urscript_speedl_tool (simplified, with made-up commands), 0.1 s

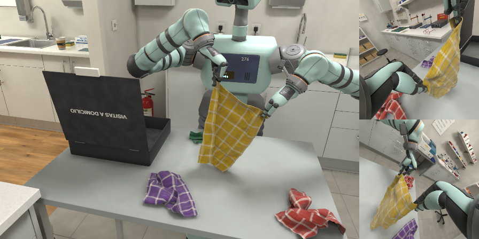R 120 266 830, 0 100 0, 64 0 -77, 0, tips 5 37 104, 15 39 104, 5 39 53. L 273 357 790, -34 88 33, 58 -8 81, 0, tips 13 -32 106, 14 -40 105, 5 -37 55. Base. Camera 598, 0 43 90, 100 -1 0

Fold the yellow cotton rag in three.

right: speedl(in_tool([-0.036, -0.008, 0.011, 0.01, 0.00, 0.69]), a=5)
right: rq_move(255)
right: set_thumb([0.000, 0.000, 0.000])
right: set_index([0.000, 0.000, 0.000])
right: set_middle([0.000, 0.000, 0.000])
left: speedl(in_tool([0.007, -0.003, -0.056, 0.19, -0.36, -0.34]), a=5)
left: rq_move(255)
left: set_thumb([0.000, 0.000, 0.000])
left: set_index([0.000, 0.000, 0.000])
left: set_middle([0.000, 0.000, 0.000])
set_base([0.000, 0.000, 0.00])
